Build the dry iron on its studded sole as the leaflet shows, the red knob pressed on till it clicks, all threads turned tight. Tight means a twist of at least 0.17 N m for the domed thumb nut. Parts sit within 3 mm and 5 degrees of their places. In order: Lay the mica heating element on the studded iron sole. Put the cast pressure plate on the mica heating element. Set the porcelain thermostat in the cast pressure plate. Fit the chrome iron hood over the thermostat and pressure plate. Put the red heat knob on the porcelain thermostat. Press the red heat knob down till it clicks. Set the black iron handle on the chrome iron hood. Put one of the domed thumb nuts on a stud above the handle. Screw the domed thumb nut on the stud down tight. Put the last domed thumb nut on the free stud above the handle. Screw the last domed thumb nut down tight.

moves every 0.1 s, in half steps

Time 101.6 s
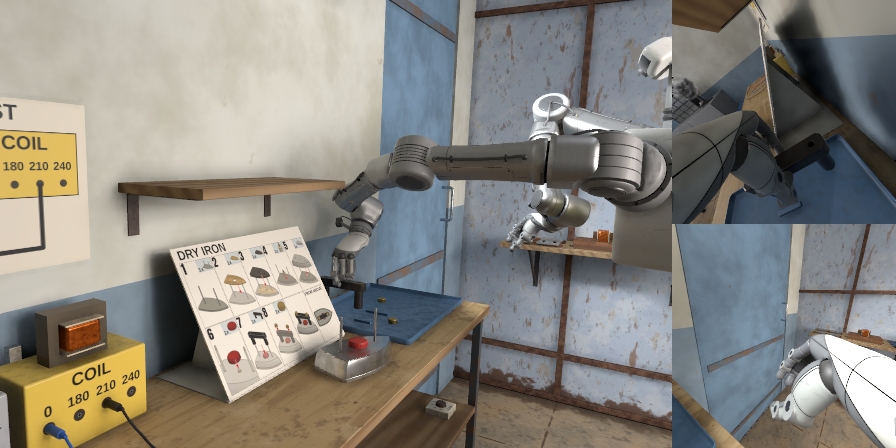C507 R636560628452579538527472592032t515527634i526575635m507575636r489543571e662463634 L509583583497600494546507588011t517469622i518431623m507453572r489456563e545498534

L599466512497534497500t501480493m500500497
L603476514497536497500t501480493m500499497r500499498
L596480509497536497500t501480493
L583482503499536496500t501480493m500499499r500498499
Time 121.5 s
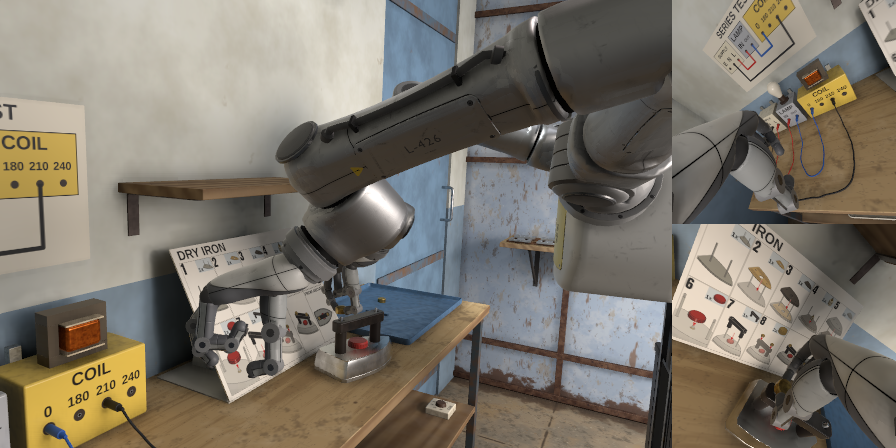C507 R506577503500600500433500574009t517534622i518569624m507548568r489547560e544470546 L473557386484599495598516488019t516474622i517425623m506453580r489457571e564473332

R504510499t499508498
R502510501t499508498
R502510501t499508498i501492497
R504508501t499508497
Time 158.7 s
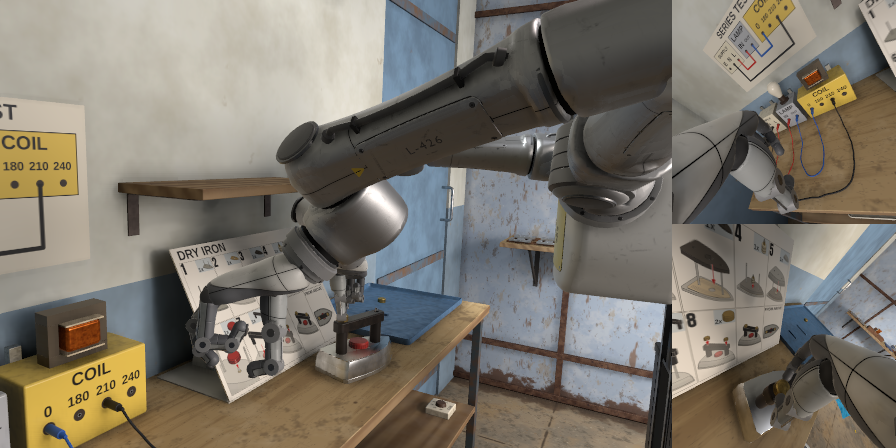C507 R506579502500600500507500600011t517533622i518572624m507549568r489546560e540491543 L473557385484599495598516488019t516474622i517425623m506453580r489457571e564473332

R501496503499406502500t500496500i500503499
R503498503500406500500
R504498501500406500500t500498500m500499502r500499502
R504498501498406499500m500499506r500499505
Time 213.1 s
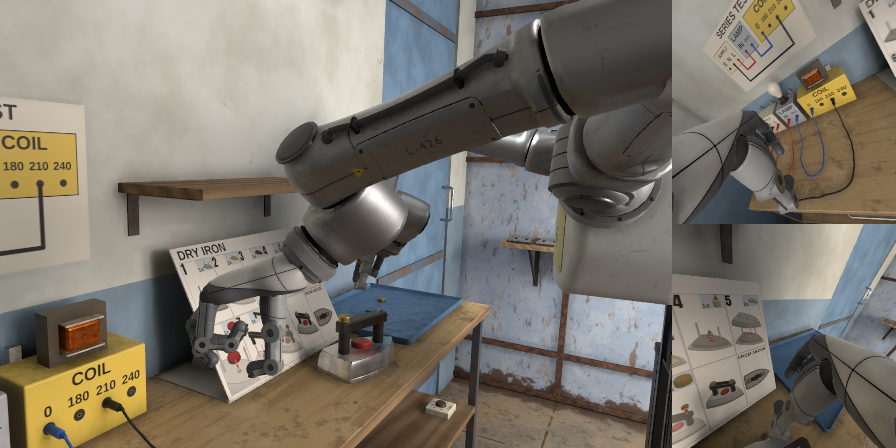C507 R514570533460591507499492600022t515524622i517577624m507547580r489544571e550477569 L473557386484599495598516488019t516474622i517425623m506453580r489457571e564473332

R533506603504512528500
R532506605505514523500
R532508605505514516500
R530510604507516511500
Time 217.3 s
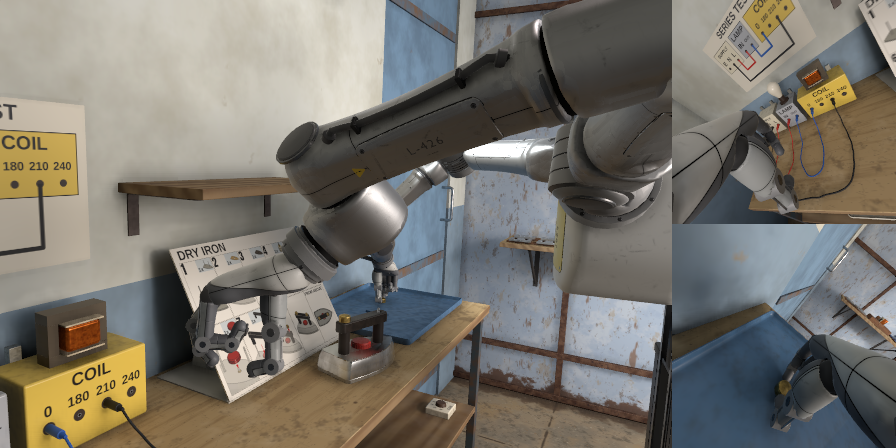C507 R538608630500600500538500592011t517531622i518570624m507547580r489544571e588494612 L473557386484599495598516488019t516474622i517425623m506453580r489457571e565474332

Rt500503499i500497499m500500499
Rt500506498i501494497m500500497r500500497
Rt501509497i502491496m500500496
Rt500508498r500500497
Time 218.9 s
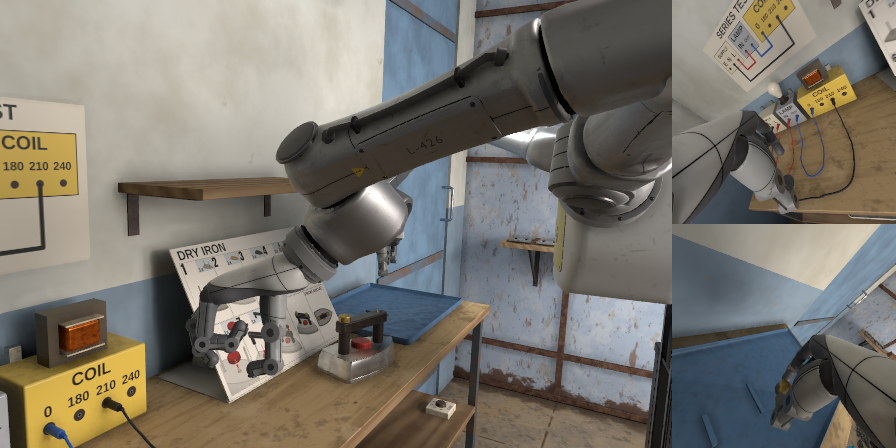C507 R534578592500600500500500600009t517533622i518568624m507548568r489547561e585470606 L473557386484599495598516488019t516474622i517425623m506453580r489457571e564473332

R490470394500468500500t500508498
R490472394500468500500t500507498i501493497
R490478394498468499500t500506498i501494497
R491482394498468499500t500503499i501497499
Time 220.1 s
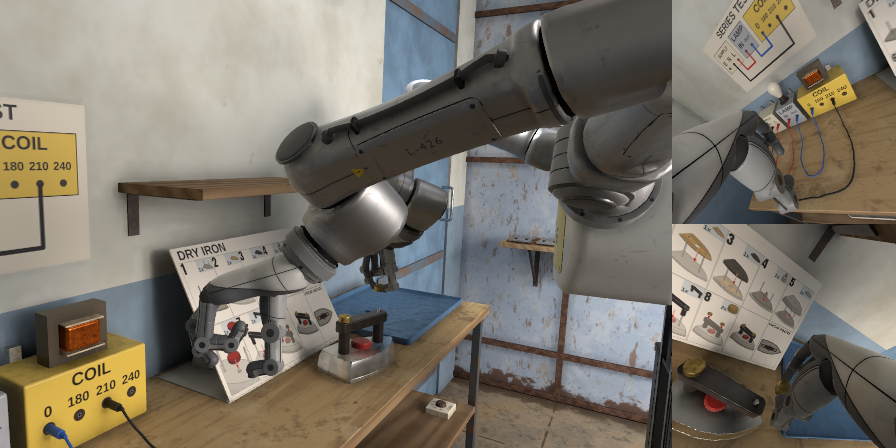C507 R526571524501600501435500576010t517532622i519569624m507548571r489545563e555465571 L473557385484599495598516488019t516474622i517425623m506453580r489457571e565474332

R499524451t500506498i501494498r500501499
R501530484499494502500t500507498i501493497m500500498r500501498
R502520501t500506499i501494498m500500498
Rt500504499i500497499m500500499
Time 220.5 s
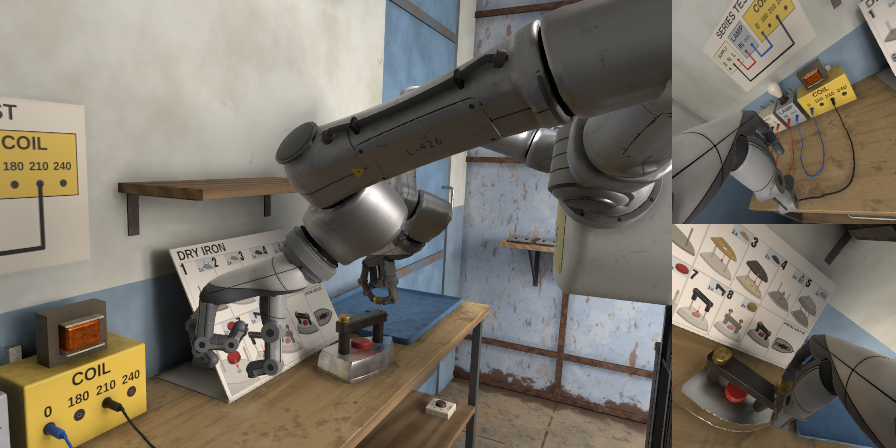C507 R526576520500600500431500573010t517532622i519568624m507548569r489546561e551470566 L473557386484599495598516488019t516474622i517425623m506453580r489457571e565474332

R503500503t500504499m500500501r500499501
Rt500504499m500500502
Rt500504499r500499502
hold
hold
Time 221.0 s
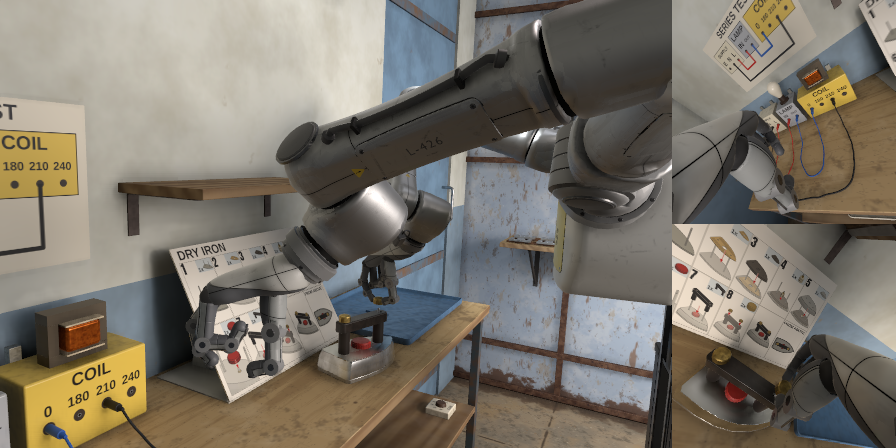C507 R526576520500600500431500573010t517532622i518569624m507548570r489545563e551470566 L473557385484599495598516488019t516474622i517425623m506453580r489457571e565474332

R502504501e496500492
R502510501
R503512499
R504510501
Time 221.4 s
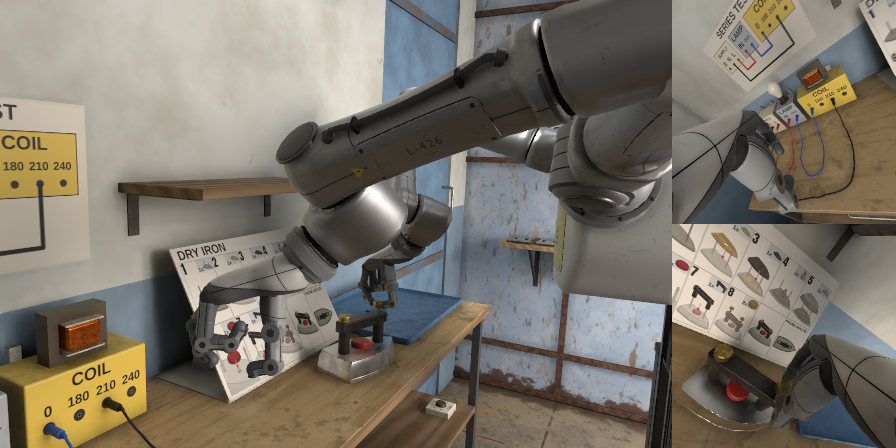C507 R526579520500600500431500573010t517532622i518569624m507548570r489545563e550471565 L473557385484599495598516488019t516474622i517425623m506453580r489457571e564473332

R503508503
R501508503
R502506501
hold
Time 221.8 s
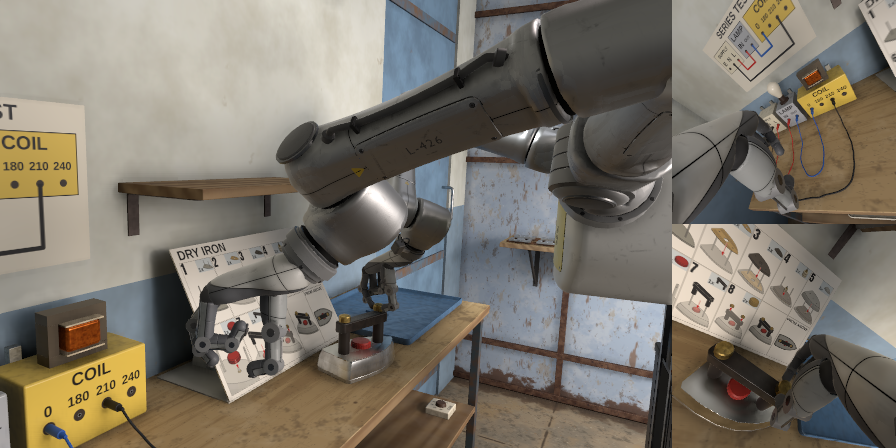C507 R526580520500600500431500573010t517532622i518569624m507548570r489545563e550472565 L473557386484599495598516488019t516474622i517425623m506453580r489457571e564473332

hold
R502498501500526500500t500504499m500499501
R502496501500556500500t499504499
R504496501500574500500t500504499i501496498
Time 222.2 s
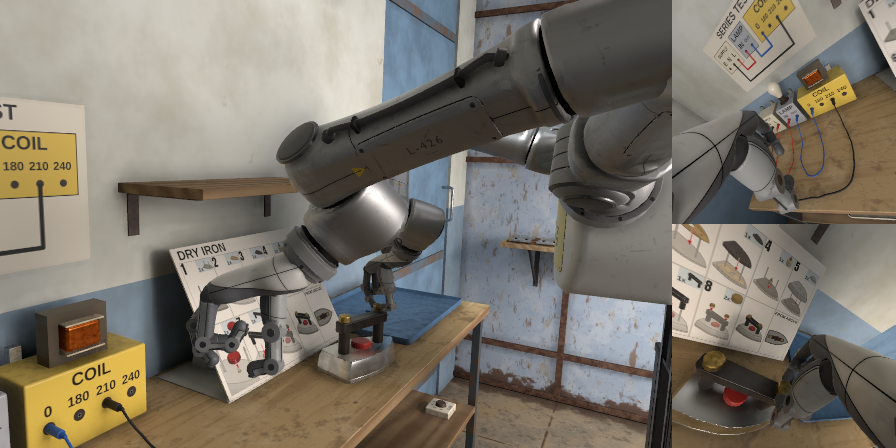C507 R526580520500600500452500588010t517532622i518569624m507547571r489545563e548475563 L473557386484599495598516488019t516474622i517425623m506453580r489457571e564473332

R504498499500582500500t500505499i501495498m500500499
R504498501500584500500t500506498i501493497m500501498r500501499
R504498501500582500500t500507498r500501498
R504498501500570500500t500507498i501492497m500501498
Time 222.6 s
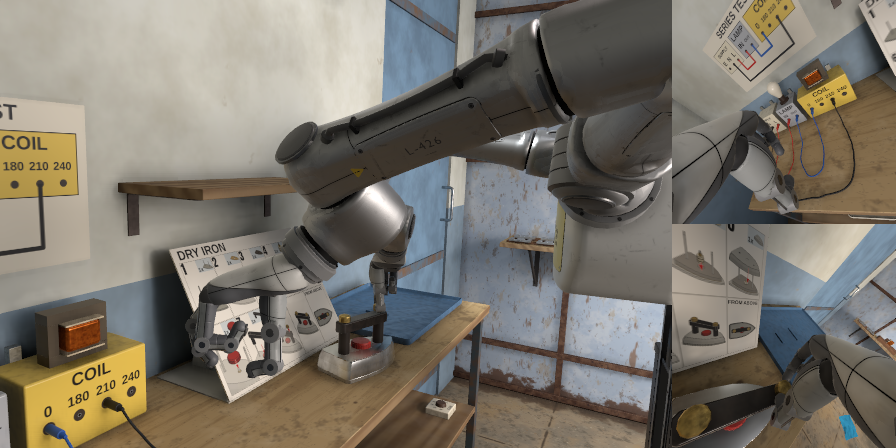C507 R526580520500600500511500599010t517533622i518569623m507548569r489546562e546483561 L473557386484599495598516488019t516474622i517425623m506453580r489457571e564473332

R504498501500552500500t499508498i501491497
R504498501500528500500t499508498r500500499
Rt499508498
Rt500508497
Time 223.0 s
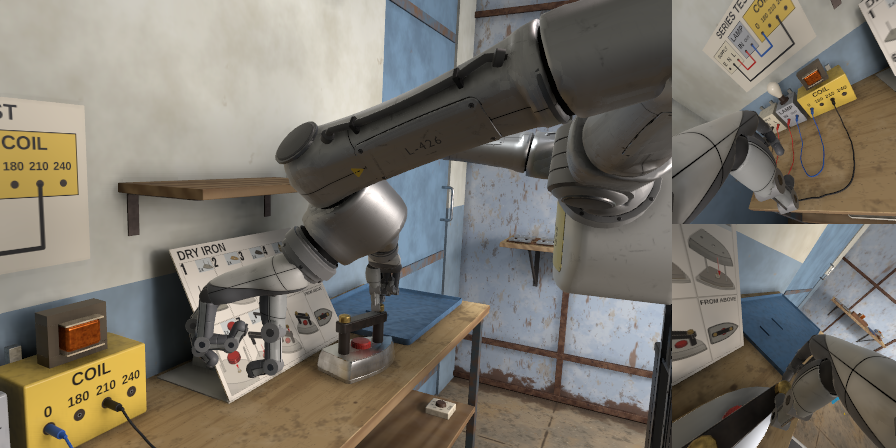C507 R526580521500600500529500596010t517533622i518568624m507549568r489546560e545487561 L473557386484599495598516488019t516474622i517425623m506453580r489457571e565473332

Rt500508497
Rt500506498i501493497
R504498499500488500500t500502500i501498499
R504496499500474500500t500499500i500501500
R504492499500454500500
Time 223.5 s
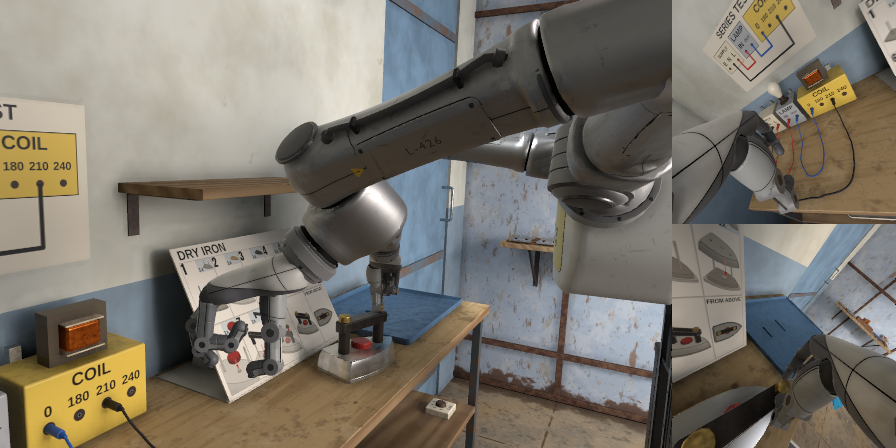C507 R526580520501600500521500598011t517532622i518570624m507549568r489546560e545486561 L473557386484599495598516488019t516474622i517425623m506453580r489457571e565473332

R503490499499436502500t500499500
R502492501499418502500t500499500i500500499e508454501
R502494501500406500500t500496500i500502499
R504496501500400500500i499504499
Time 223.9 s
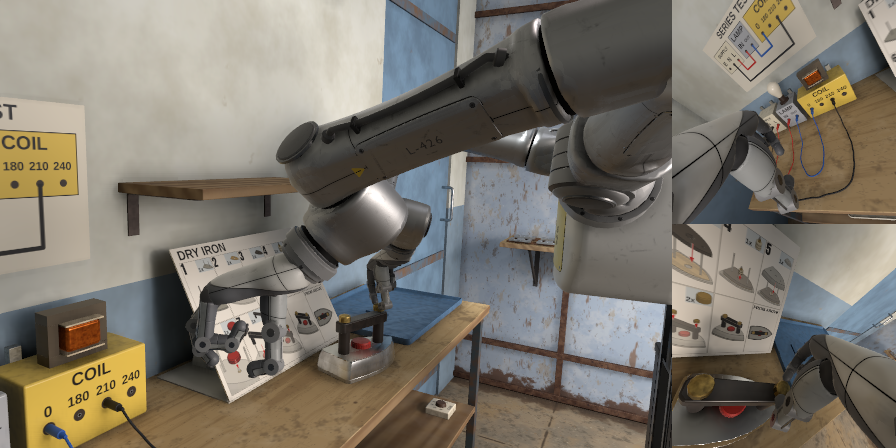C507 R526579520500600500466500594013t516531622i518571623m507549568r489546560e547477562 L473557385484599495598516488019t516474622i517425623m506453580r489457571e564473332

R504498501500398500500i499503500m500499502r500499502
R503498503500398500500m500499506r500499506
R503498503499398502500m500500506r500497507e537458548
R503498503497400501500m500500507r500498507
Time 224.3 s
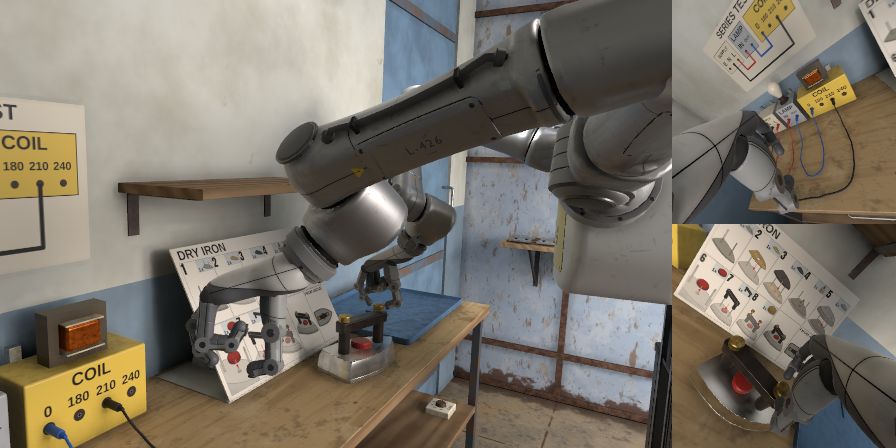C507 R526579520500600501411500545017t516528622i517574623m507548573r489544566e554468570 L473557386484599495598516488019t516474622i517425623m506453580r489457571e564474332

R503498503498400499500m500499506r500499505
R501496503500398500500e546460546
R503498503498398499500m500500503e542466539
R503498503498398499500r500500501e539480542
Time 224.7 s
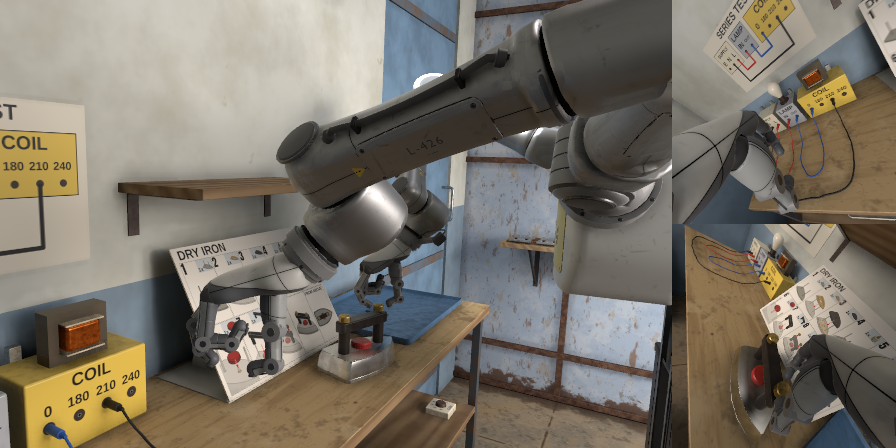C507 R526579520501600501404501472016t516528622i517574623m507547579r489543571e563460580 L473557386484599495598516488019t516474622i517425623m506453580r489457571e565474332

R501498504498400499500e522480515
R497498503496400501500
R494496500496402501500
R498500499498420499500
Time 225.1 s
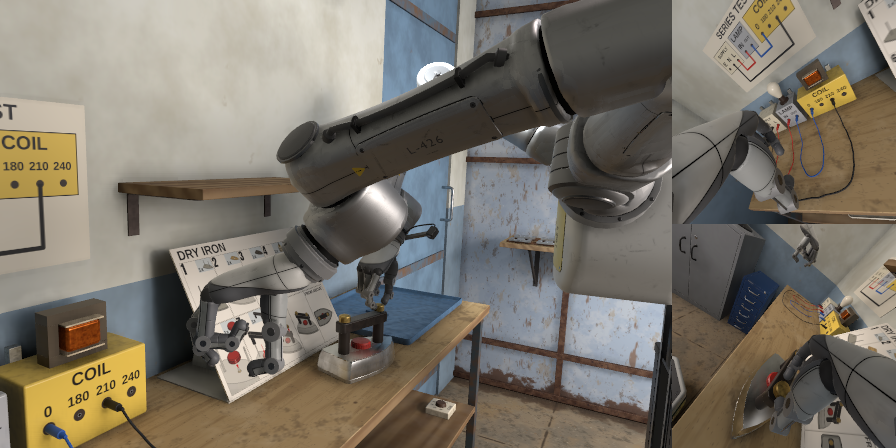C507 R526579520499600500448500415017t516528622i517574623m507547580r489543571e563453574 L473557386484599495598516488019t516474622i517425623m506453580r489457571e565474332

R500504500501444498500
R501504503501472498500
hold
hold
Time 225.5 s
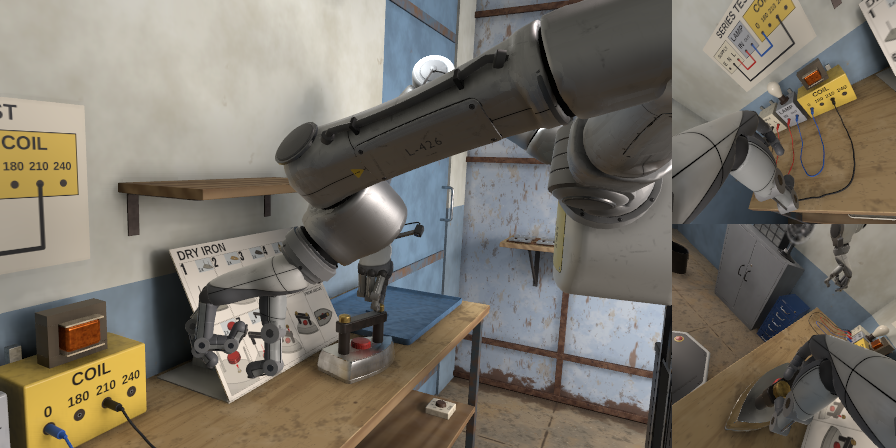C507 R526579520500600500472500404017t516528622i517574623m507547580r489543571e560452568 L473557385484599495598516488019t516474622i517425623m506453580r489457571e565474332

hold
R502498501500500500500
hold
R502500501t500503500i500497500
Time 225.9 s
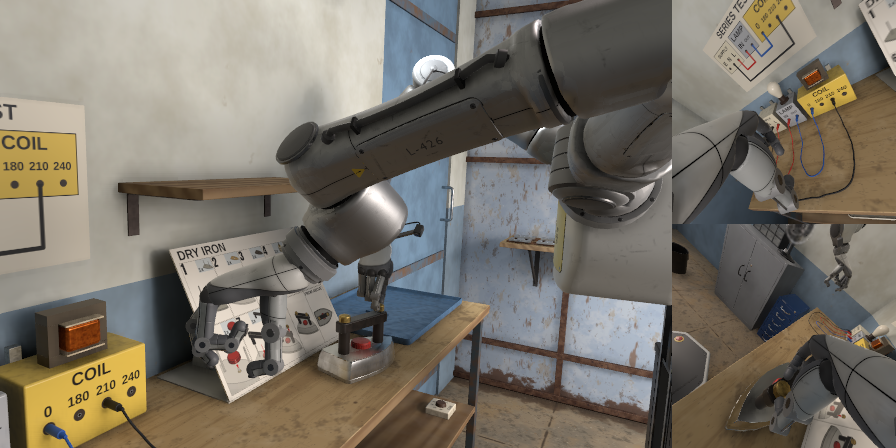C507 R526579520500600500472500404017t516528622i517574623m507547580r489543571e560452568 L473557385484599495598516488019t516474622i517425623m506453580r489457571e565474332

R502500501500502500500t501504500i501495500
R502498501500506500500
R504498501499508502500t500501500i500495500
R504498501499522502500t500499500i500495500
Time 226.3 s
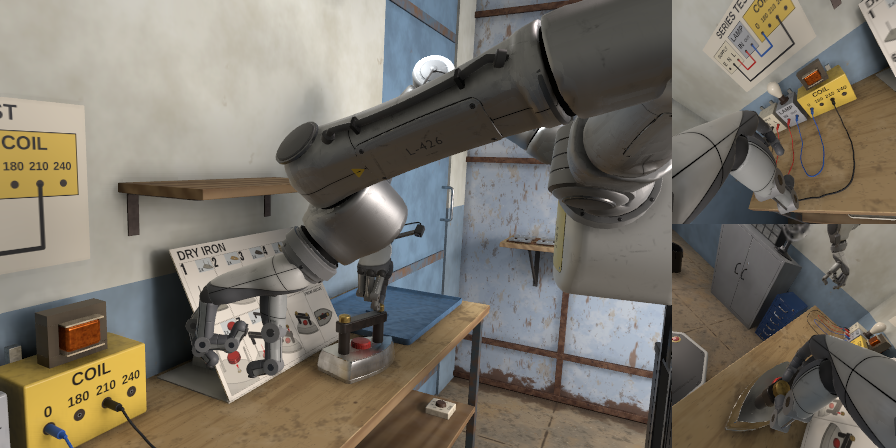C507 R526580520500600500468500405011t516531622i518570624m507547580r489543571e560452569 L473557386484599495598516488019t516474622i517425623m506453580r489457571e565474332

R503498503500544500500i500499500
R504500501500570500500t500504499i500498498m500500499r500500499
R504500501499590502500t500507499i501494497m500500496r500500497
R506500502500600500500t501510498i502492497e536594612
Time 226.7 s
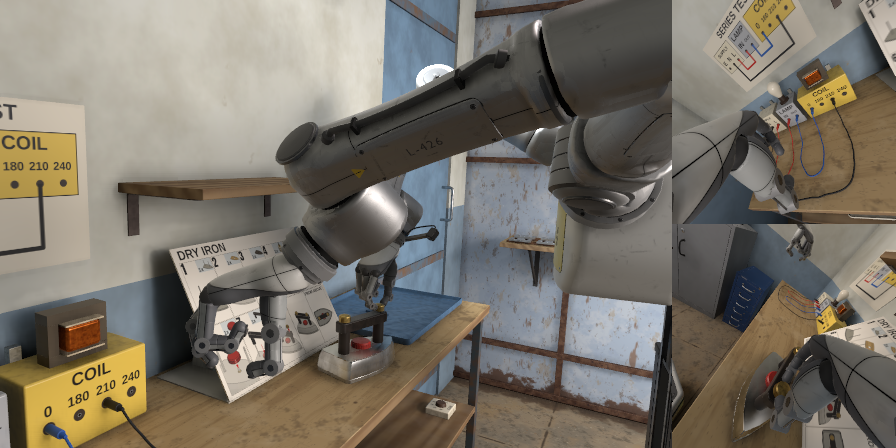C507 R525580520500600501429500430011t516530622i518567623m507547579r489543570e565458582 L473557385484599495598516488019t516474622i517425623m506453580r489457571e565474332

R507498504500602500500t501509498i501494498m500500497r500500497e518604577
R506500502499604502500t500508498i501492497m500500497r500500497e490594532
R504500499499606502500t500506498m500500497r500500497
R503500497499606502500t500506498m500500497r500500497
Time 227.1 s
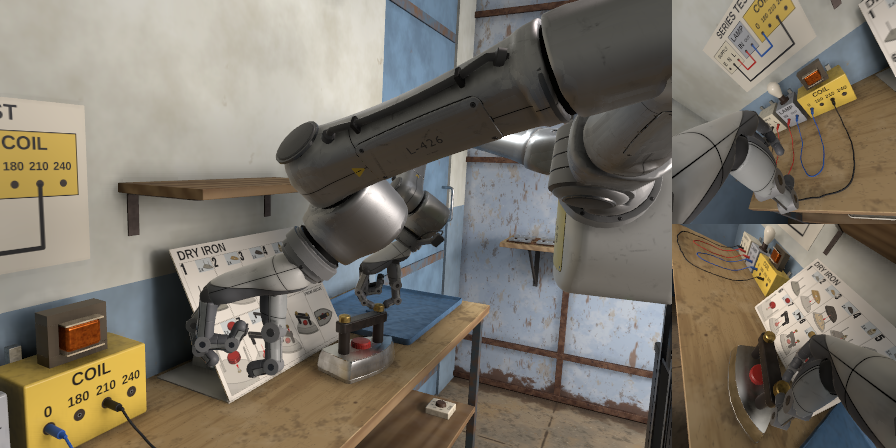C507 R526579521501600500400501498008t517533622i518568623m507547574r489543566e565476591 L473557385484599495598516488019t516474622i517425623m506453580r489457571e565473332

R505500497501606503500t500506498m500500497r500501497e438554438
R504500499502604501500t500506498m500500497r500501497
R503502497502604501500t500506499m500500497r500501497
R503502497502606501500
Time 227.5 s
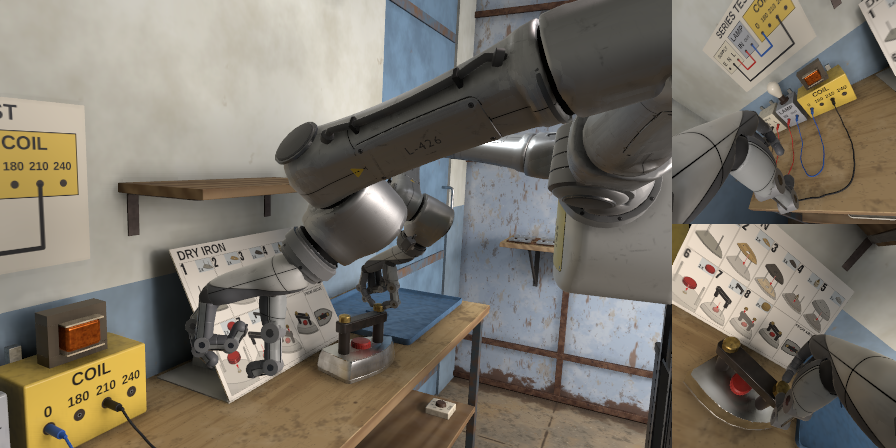C507 R526579521500600499426501567008t517533621i518567623m507547571r489544562e554487579 L473557385484599495598516488019t516474622i517425623m506453580r489457571e564473332

R503502497502604501500t500506498m500501497r500501498e459530430
R503502497503604499500t500506498r500502499e463492425
R501502496502604501500t500506498e470480430
R501500498500592500500t500506499e482498457
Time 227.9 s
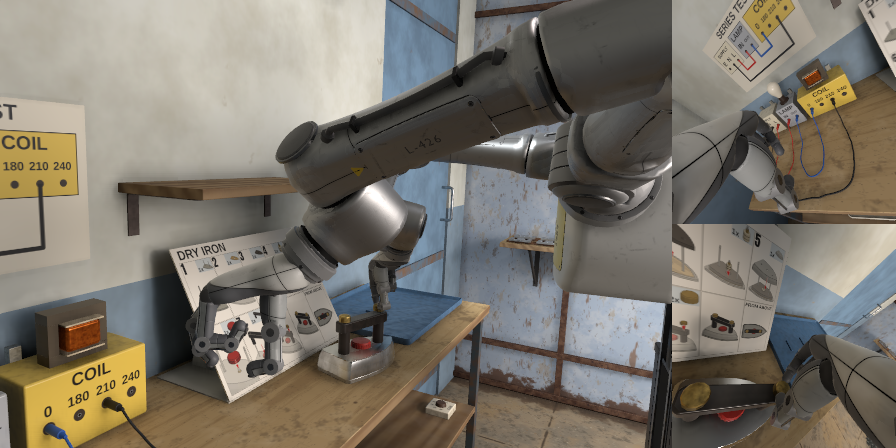C507 R526579521500600500493500600008t517534621i518568623m507548568r489546560e547488566 L473557386484599495598516488019t516474622i517425623m506453580r489457571e564473332

R503500499500570500500t500506499e491498476
R502502501500544500500t500506499e493494481
R500502500500520500500t500506498
Rt500506498
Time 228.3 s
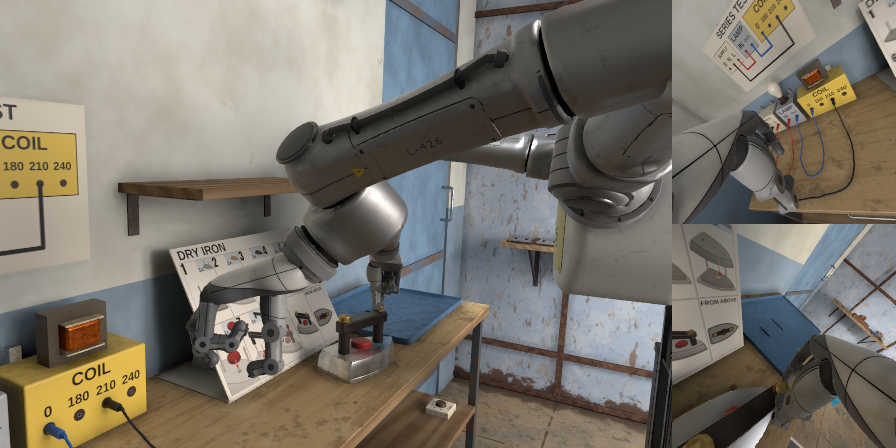C507 R526579521500600501528499596008t517533621i518567623m507548568r489547560e546487562 L473557386484599495598516488019t516474622i517425623m506453580r489457571e565474332

Rt499506498
Rt499506499
R503500499499494502500t500503500i501496499
R501500498499482502500t500501500i500500501
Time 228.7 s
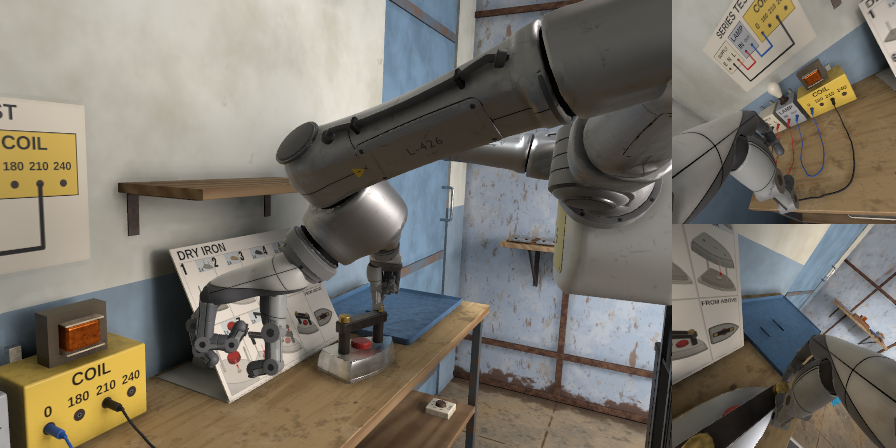C507 R526579520500600500525500597009t517533622i518568623m507548568r489547560e546487562 L473557386484599495598516488019t516474622i517425623m506453580r489457571e565474332

R501498498500466500500t500499500i500501500
R503496499500448500500
R503494499500430500500t500498500i500500499
R502496501500412500500
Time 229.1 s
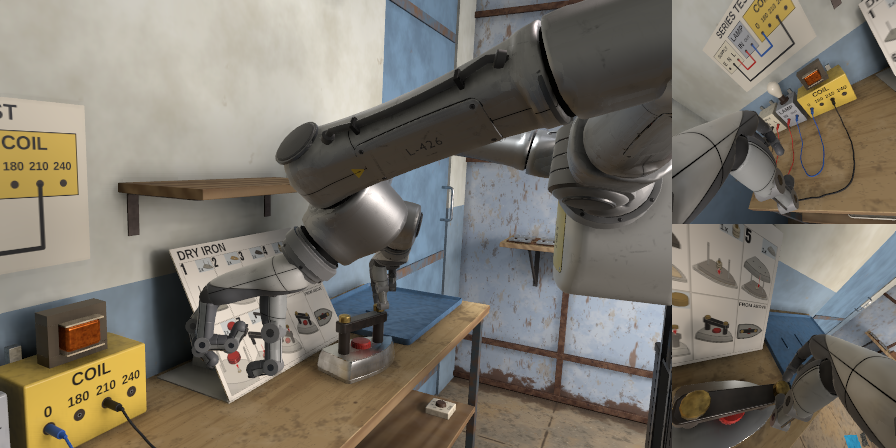C507 R526579520500600500483500599011t517532621i518570623m507548568r489547560e546482562 L473557385484599495598516488019t516474622i517425623m506453580r489457571e565474332

R502498501500402500500t500497500i500502500
R504498501498400499500i500503500e521452526
R504496501497398501500
R503496503499398502500m500499502r500499502
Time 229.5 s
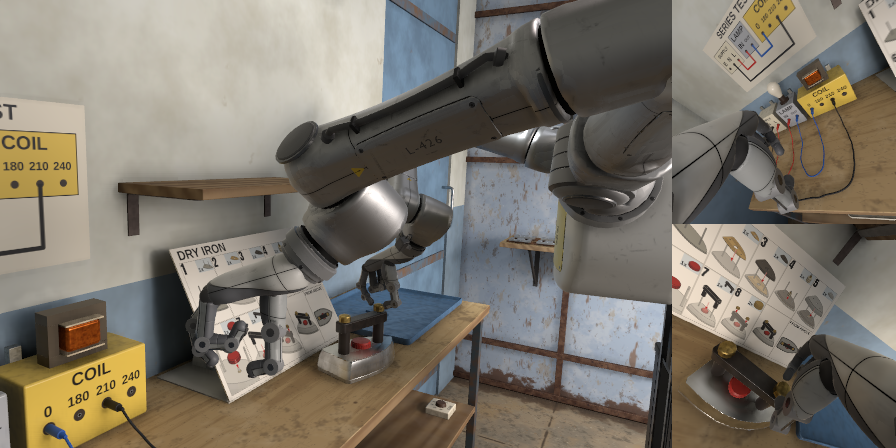C507 R526579520500600500421500561015t516529621i518573623m507548568r489547561e551472568 L473557385484599495598516488019t516474622i517425623m506453580r489457571e564473332

R503498503500400500500t500499500m500499506r500498505
R501498503500400500500i500501500m500498508r500497507e546460554
R501498503497398501500t500498500m500499508r500498507
R503498503497398501500t500499501m500500506r500499505e546456540
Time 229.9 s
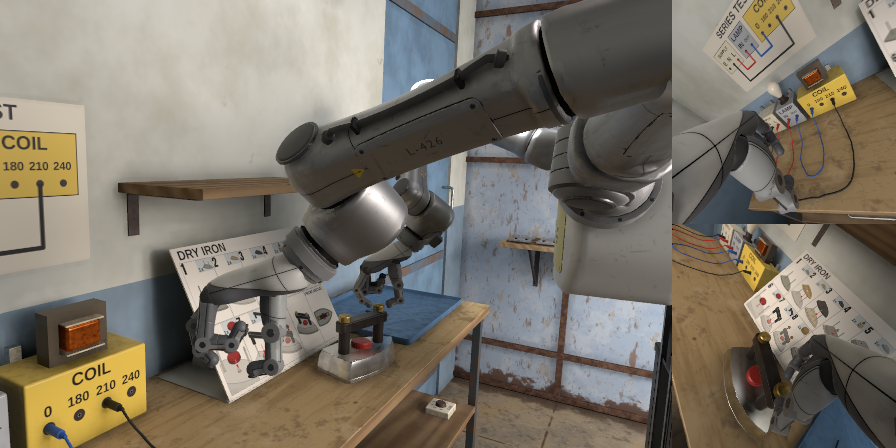C507 R526579520500600501400500491016t516528622i518573623m507546577r489543569e560464578 L473557386484599495598516488019t516474622i517425623m506453580r489457571e564474332

R503498505498400499500r500500503e540464534
R501498504499400497500i499500500m500501502r500500502e529474522
R497498501496398499500
R496496501496398501500
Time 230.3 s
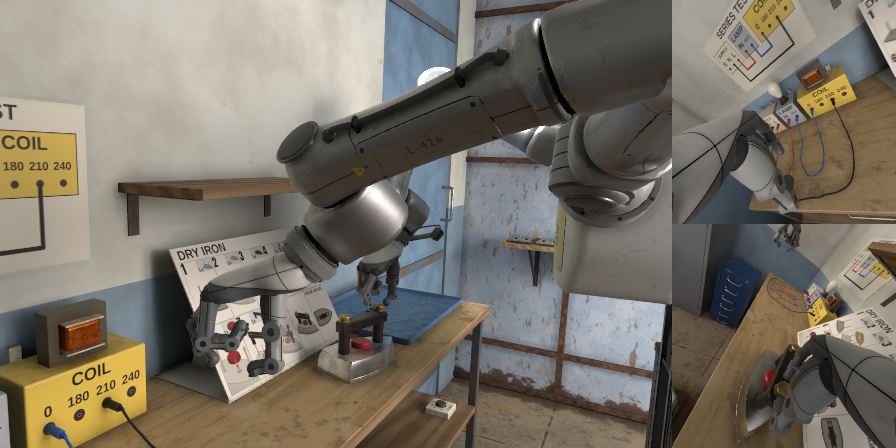C507 R526579521500600501434500425016t516528622i517574623m507547580r489543571e565457581 L473557386484599495598516488019t516474622i517425623m506453580r489457571e564473332

R497500501498412499500e466464416
R499506502501434498500
R500508500498458499500
R501504503498482499500
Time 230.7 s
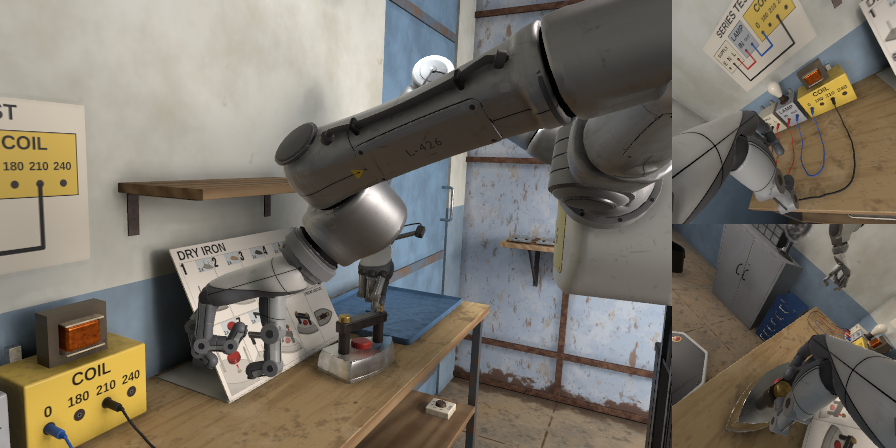C507 R526580520500600500472500404016t516528622i517574623m507547580r489543571e560452568 L473558385484599495598516488019t516474622i517425623m506453580r489457571e565474332

hold
hold
hold
hold
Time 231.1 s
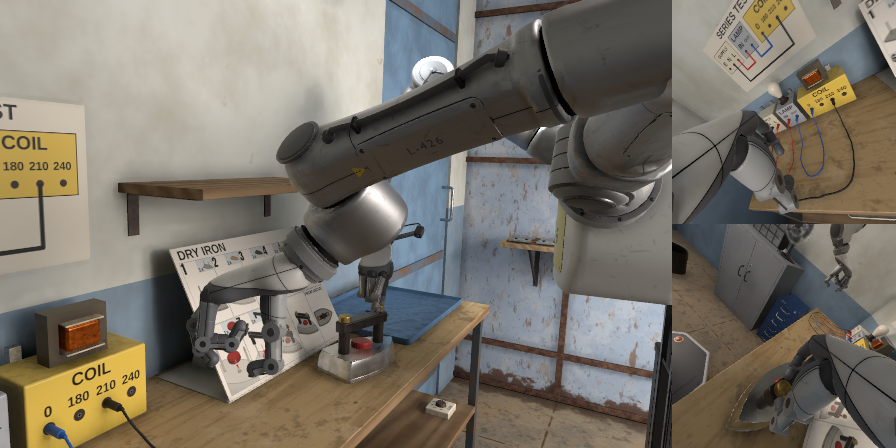C507 R526580520500600500471500404016t516528622i517574623m507547580r489543571e559453568 L473557386484599495598516488019t516474622i517425623m506453580r489457571e565474332

hold
R500498500
hold
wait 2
Rt500504500i500497501
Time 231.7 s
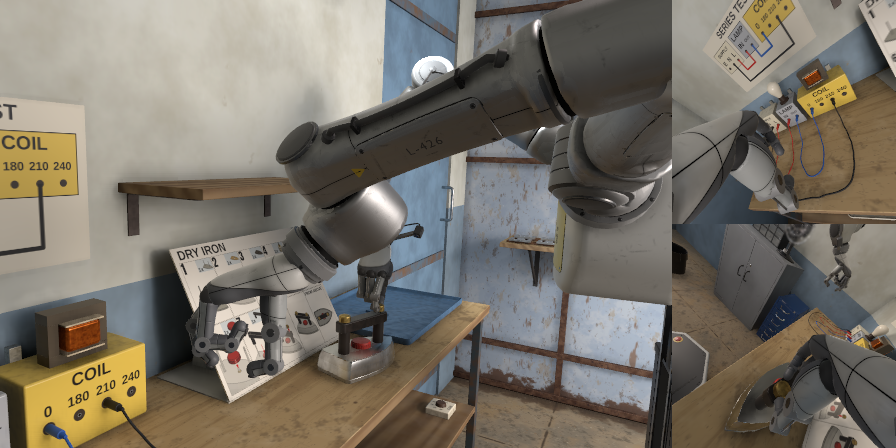C507 R525580520500600500471500404016t516528622i517574623m507547580r489543571e559453568 L473557386484599495598516488019t516474622i517425623m506453580r489457571e565474332

R502500501500502500500t501505500i501496501
R504500501500506500500t501505500i501495500
R504498501500514500500t500500499i501494500
R504498501500534500500i500494500
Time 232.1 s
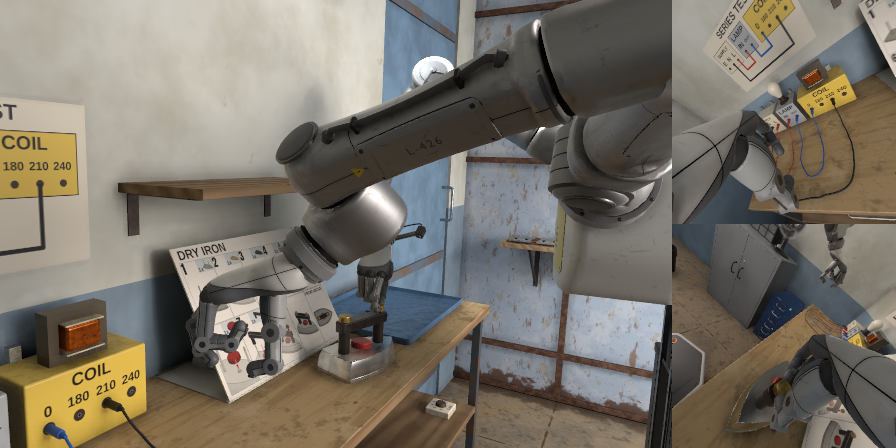C507 R525580520500600500464500407012t516530622i518568624m507547580r489543571e560453569 L473557386484599495598516488019t516474622i517425623m506453580r489457571e565474332

R502498501499556502500t500503499i500498499
R504500501499580502500t501508499i500497498m500500499r500500498
R506500502500596500500t501512498i501495497m500500496r500500497e540584613
R508500502500602500500t501513497i501494497r500500497
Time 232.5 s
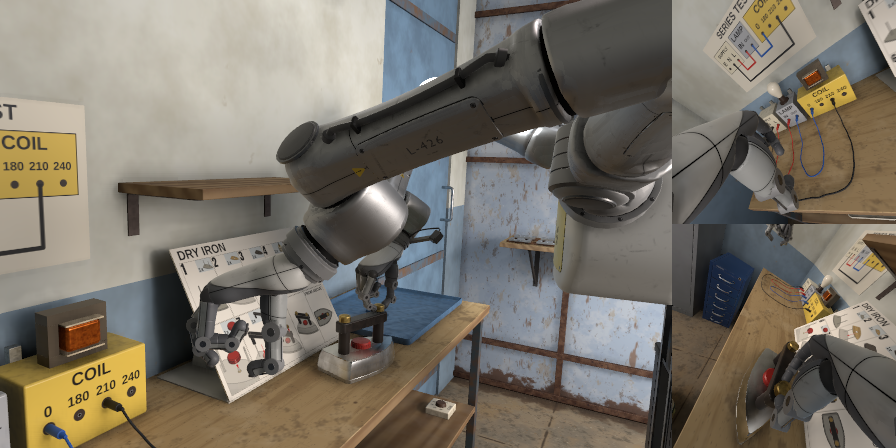C507 R526580521501600500417501444009t517532622i518568624m507547577r489543569e566462585 L473557386484599495598516488019t516474622i517425623m506453580r489457571e565474332

R506498500500604500500t501511497i501492496m500500497r500500497e505606556
R503498499499604502500t501509497m500500497r500500497
R501498496501604503500t500508498i502490496m500500497r500500497e451566463
R503498497501606503500t501508498m500500497r500500497
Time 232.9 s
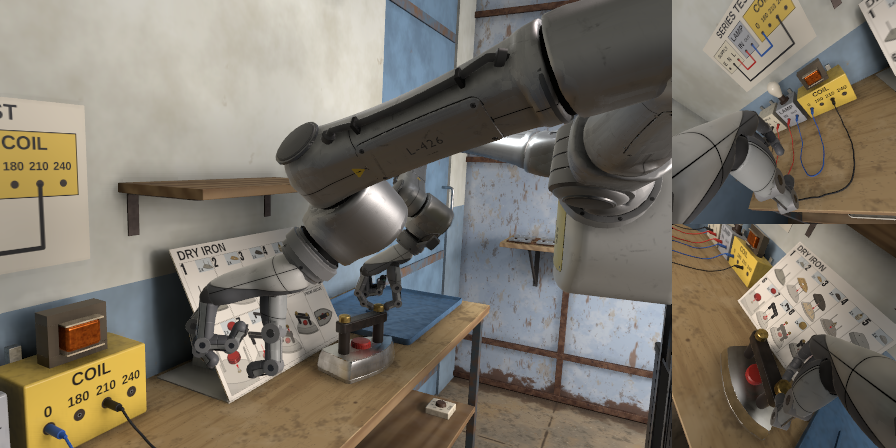C507 R526580521501600499401501516009t517533622i518569624m507547573r489543565e564480590 L473557385484599495598516488019t516474622i517425623m506453580r489457571e565473332

R501498496501606503500t501508498m500500497r500501497
R501498496502604501500
R501498496502604501500t500508497m500500497r500501498
R501498496502604501500t500509497m500501497r500501498e456534427
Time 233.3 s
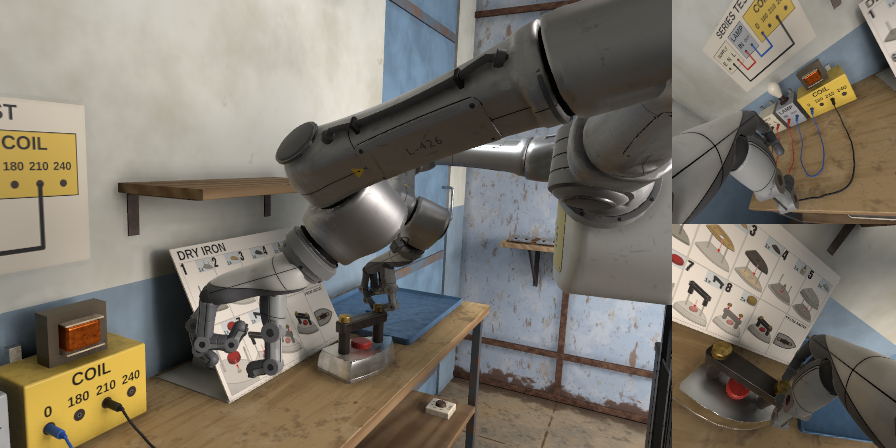C507 R526580521500600499440501580009t517533622i518569624m507548570r489545562e553491578 L473557386484599495598516488019t516474622i517425623m506453580r489457571e565474332

R501498496502604501500t500509497e458494420
R501498496502604501500t500508498r500501499e465474424
R501498498502602501500t500508498r500502499e475482440
R501498498502582501500t500508498e485492462
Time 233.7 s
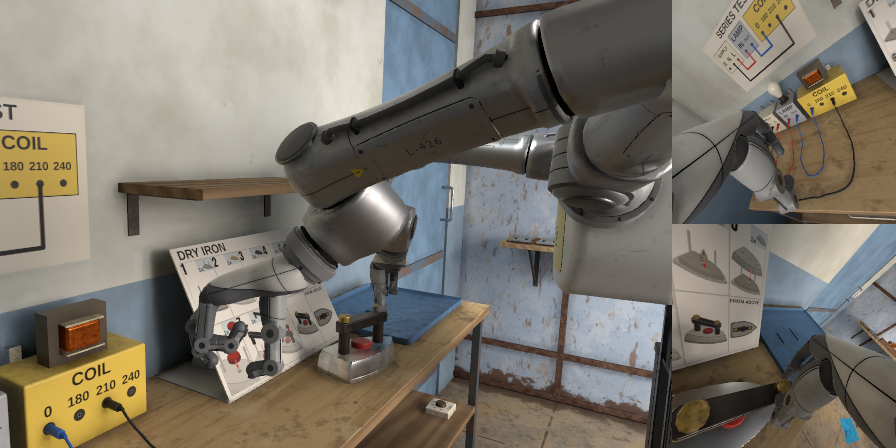C507 R526580520500600500510500600009t517533622i519569624m507548568r489546560e546489565 L473557385484599495598516488019t516474622i517425623m506453580r489457571e564473332

R501496498500558500500t500508498
R500496500500530500500t500508498
R500498500t500508498
Rt500508498i501490496
